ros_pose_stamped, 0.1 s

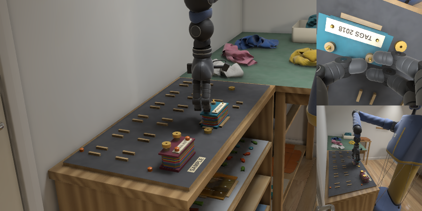R 585 -57 69, -1 0 -100, -43 90 0, 3, tips 0 -15 159, 15 15 160, -15 6 159. Base. Camera -189 1099 617, 60 -72 -36, -78 -62 -6
pose: {position: {x: 0.5852, y: -0.0568, z: 0.0693}, orientation: {x: 0.222, y: -0.975, z: 0.000, w: 0.003}}
gripper: {position: 0.0027}
thumb: {thumb_x: 0.0000, thumb_y: -0.0147, thumb_z: 0.1586}
index: {index_x: 0.0152, index_y: 0.0151, index_z: 0.1603}
middle: {middle_x: -0.0152, middle_y: 0.0058, middle_z: 0.1587}
base: {forward: 0.0000, left: 0.0000, turn_left: 0.000}

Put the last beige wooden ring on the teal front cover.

pose: {position: {x: 0.5853, y: -0.0568, z: 0.0692}, orientation: {x: 0.222, y: -0.975, z: 0.000, w: 0.003}}
gripper: {position: 0.0053}
thumb: {thumb_x: 0.0000, thumb_y: -0.0167, thumb_z: 0.1586}
index: {index_x: 0.0152, index_y: 0.0171, index_z: 0.1603}
middle: {middle_x: -0.0152, middle_y: 0.0078, middle_z: 0.1587}
